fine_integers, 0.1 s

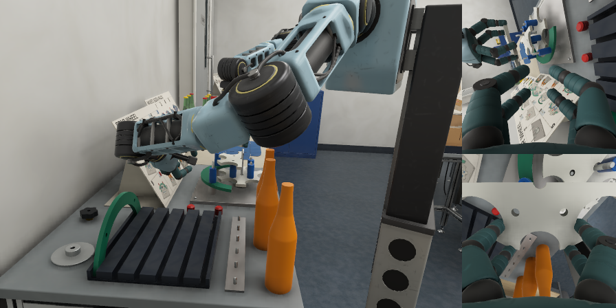R 398 46 176, -1 1 -100, -52 -85 0, 84, tips 20 -49 131, 19 51 131, -19 43 132, -19 -41 132. L 414 252 173, 14 -90 -42, 7 43 -90, 24, tips 18 20 131, 19 -20 131, -19 -19 131, -19 20 131. Base. Camera -78 879 426, 47 -83 -29, -86 -50 4
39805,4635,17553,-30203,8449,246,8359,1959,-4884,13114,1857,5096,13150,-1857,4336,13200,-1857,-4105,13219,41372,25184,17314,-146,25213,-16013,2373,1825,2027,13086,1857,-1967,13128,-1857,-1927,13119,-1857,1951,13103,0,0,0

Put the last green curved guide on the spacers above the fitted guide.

39040,1524,16894,-30948,5251,270,6898,1859,-3784,13214,1957,3296,13250,-1757,3635,13200,-1757,-3705,13218,42353,28047,16791,1997,26643,-14229,2394,1826,2049,13092,1857,-2017,13141,-1857,-1975,13132,-1857,1970,13148,2,3,1
